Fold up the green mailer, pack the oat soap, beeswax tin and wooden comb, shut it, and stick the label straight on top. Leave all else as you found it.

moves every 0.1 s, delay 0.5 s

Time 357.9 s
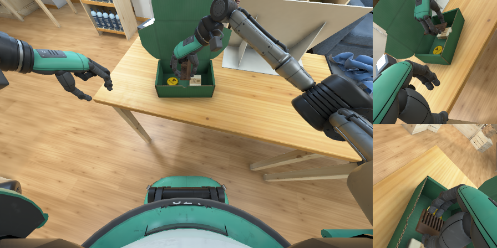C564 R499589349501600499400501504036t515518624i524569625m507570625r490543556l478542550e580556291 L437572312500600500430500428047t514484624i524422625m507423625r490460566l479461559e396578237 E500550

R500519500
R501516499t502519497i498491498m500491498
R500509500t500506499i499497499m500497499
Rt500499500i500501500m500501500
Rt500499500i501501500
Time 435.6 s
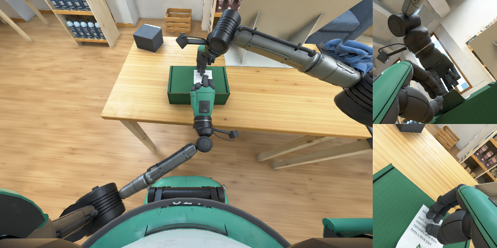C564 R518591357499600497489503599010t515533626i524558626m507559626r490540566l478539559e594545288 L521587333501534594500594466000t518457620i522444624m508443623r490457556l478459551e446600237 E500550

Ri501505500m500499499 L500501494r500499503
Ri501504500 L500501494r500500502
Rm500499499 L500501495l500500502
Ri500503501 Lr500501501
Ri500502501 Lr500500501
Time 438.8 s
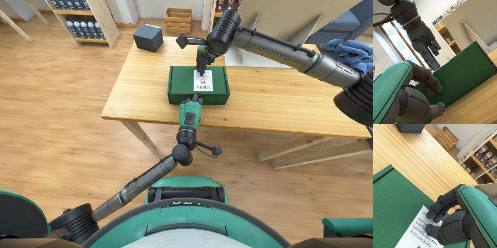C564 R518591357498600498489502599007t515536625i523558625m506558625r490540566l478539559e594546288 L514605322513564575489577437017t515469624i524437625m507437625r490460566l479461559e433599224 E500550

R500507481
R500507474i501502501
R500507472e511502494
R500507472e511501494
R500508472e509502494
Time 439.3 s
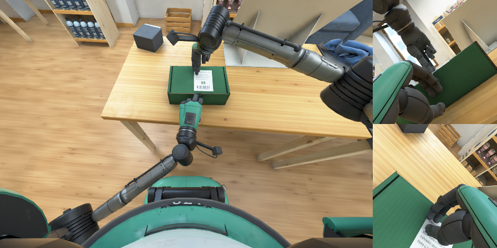C564 R513591358501600495490505599006t515536625i523555625m506558625r490540566l478539559e588545291 L514605322513564575489577437017t515469624i524437625m507437625r490460566l479461559e433599223 E500550

R501508473
R501508472
R501508472i500498499
R500508473 L500500500
R500508482i500497499
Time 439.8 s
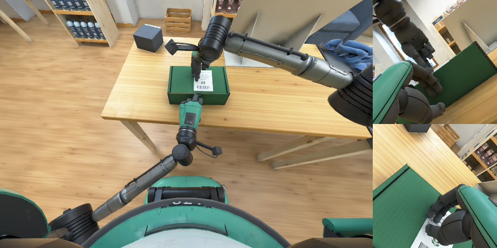C564 R512591347500600496490504599008t515536625i524559626m506558625r490540566l478539559e593546289 L514605322513564575489577437017t515469624i524437625m507437625r490460566l479461559e433599224 E500550

hold
R501506496
Ri499499500
hold
R502502499
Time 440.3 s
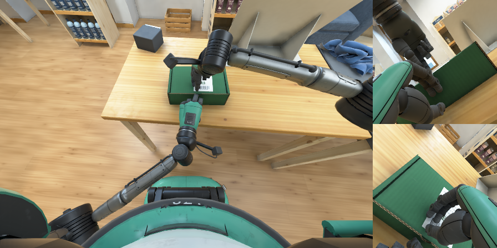C564 R512592336500600496490504599007t515536625i524558625m506558625r490540566l478539559e596548286 L514605322513564575489577437017t515469624i524437625m507437625r490460566l479461559e432599224 E500550

R504493502
R509489512
R514491526e504491501
R518498535i500501500e503492500
R519501539
R519500539
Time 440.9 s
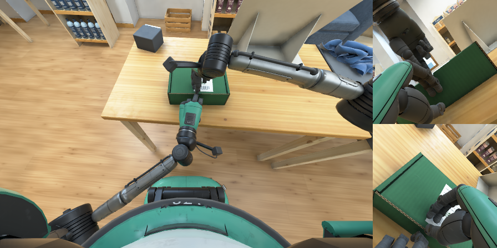C564 R513592334500600495490505599007t515536625i524557625m506558625r490540566l478539559e597548286 L514605322513564575489577437017t515469624i524437625m507437625r490460566l479461559e433599224 E500550

R518502537
R514505529
R507509516
R502511499
R500507485
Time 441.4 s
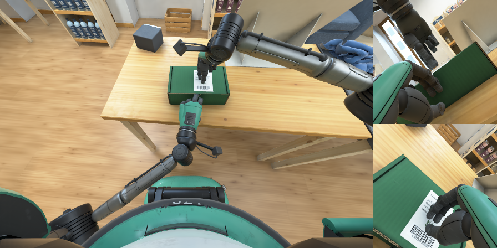C564 R519590347501600494490506599007t515536625i523557625m506558625r490540566l478539559e598545286 L514605322513564576489577437017t515469624i524437625m507437625r490460566l479461559e432599223 E500550

R500507476i501501501m500500501
R500507473
R500507472e511500492
R500508472e511500493
R499508471e509501493
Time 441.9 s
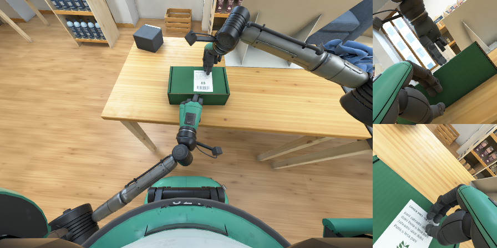C564 R525592359500600495490505599006t515536625i523556625m506557625r490540566l478539559e597545287 L514605322513564575489577437017t515469624i524437625m507437625r490460566l479461559e433599224 E500550

R500508472
R500508471
R500508471
R500507476
R500507486i500499500
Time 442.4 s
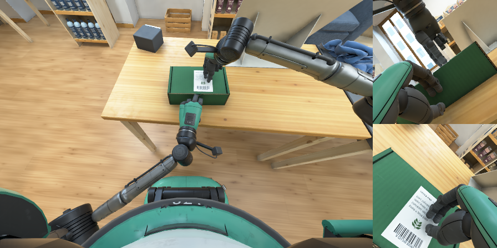C564 R525592347500600496490504599007t515536625i524558626m506557626r490540566l478539559e602545283 L514605322513564575489577437017t515469624i524437625m507437625r490460566l479461559e432599224 E500550

hold
hold
R500494498 L484496493
R502482500 L467492488
R509472503 L455490490
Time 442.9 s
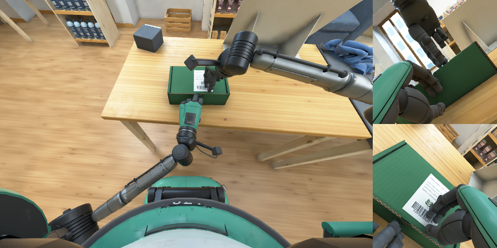C564 R525592335500600496490504599007t515536625i524558626m506557626r490540566l478539559e606546279 L514605322513564575489577437017t515469624i524437625m507437625r490460566l479461559e432599224 E500550

R518472505 L453490497
R531476507e519484485 L453491501
R539479508e522484480 L454492502
R543480508e523485476 L454491503
R543481508 L453491502
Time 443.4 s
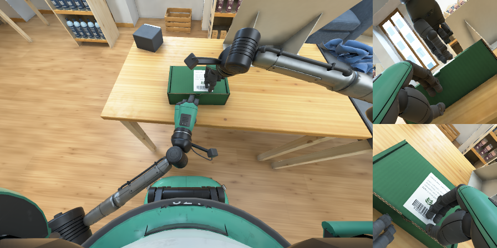C564 R525588334500600494490506599006t515536625i524557626m506557626r490540566l478539559e607544279 L505603319513564575489577437017t515469624i524437625m507437625r490460566l479461559e422596219 E500550

R542480508 L453491502
R540482507 L456492502
R526488505 L472494502
R511495502 L489497501
hold
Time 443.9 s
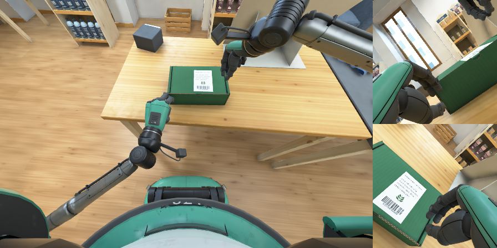C564 R540577338501600494490506599006t515536625i524557626m506557626r490540566l478539559e615538272 L484599319514565575489576436017t515469624i524437625m507437625r490460566l479461559e406587216 E500550

hold
hold
R500499500t500495500i500505500m500505500 L499497499t500506500i500494500m500495500
R500497500t500490500i500511500m500511500 L498494498t500511500i500489500m500489500
R500496500t500485500i500516500m500516500 L497492497t500516500i500484500m500484500
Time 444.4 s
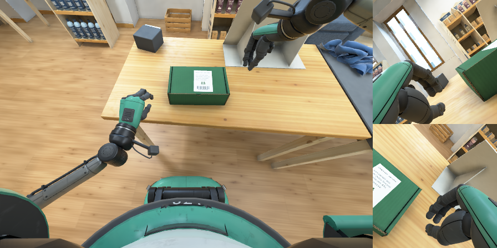C564 R555570341500600494490506599006t515536625i524557626m506557626r490540566l478539559e621534264 L467596320514565575489576436017t515469624i524437625m507437625r490460566l479461559e392574215 E500550

R499495500t500482500i500518500m500518500 L496491497t500515500i500485500m500485500
R500495500t500483500i500516500m500516500 L496491498
R500495500 L496491498
R500496500 L497491498
R500496500 L497492498
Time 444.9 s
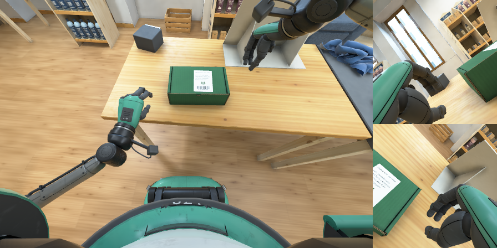C564 R555570341501600494490506599019t515530625i524564626m506564626r490540566l478539559e621534264 L467595319513565575489576436031t515476625i524430625m507430625r490460566l479461559e391573215 E500550

R500496500 L498494499
L498496499
hold
hold
L500499500
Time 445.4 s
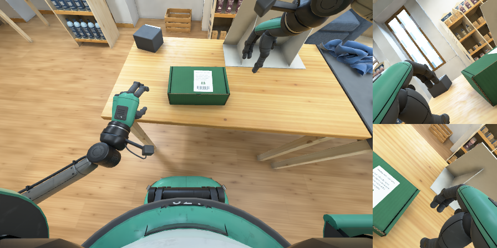C564 R555568341500600494490506599056t515511625i524582626m506583626r490540566l478539559e621534264 L465590318513565575489576436056t515489624i524418625m507418625r490460566l479461559e388569215 E500550

hold
hold
hold
hold
hold
L500499499
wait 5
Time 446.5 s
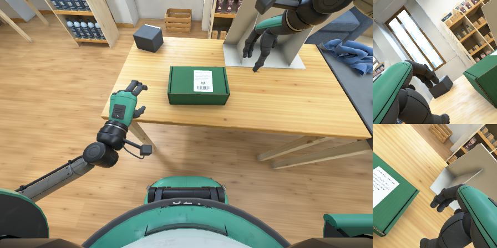C564 R555567341501600494490506599057t515511625i524582626m506583626r490540566l478539559e621534264 L464589318513565575489576436056t515489624i524418625m507418625r490460566l479461559e387567216 E500550

hold
hold
hold
hold
hold
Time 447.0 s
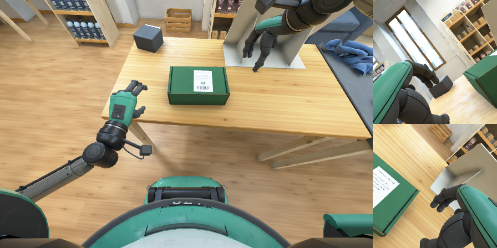C564 R555567341501600494490506599057t515511625i524582626m506583626r490540566l478539559e621534264 L464589318513565575489576436056t515489625i524418625m507418625r490460566l479461559e387567216 E500550

hold
hold
hold
hold
hold
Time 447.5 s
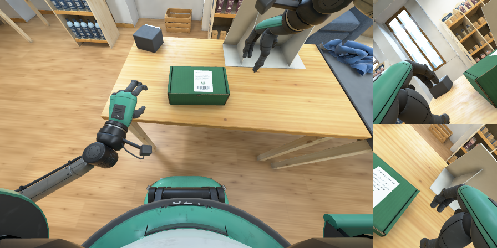C564 R555567341501600494490506599057t515511625i524582626m506583626r490540566l478539559e621534264 L464589318513565575489576436056t515489624i524418625m507418625r490460566l479461559e387567216 E500550

done
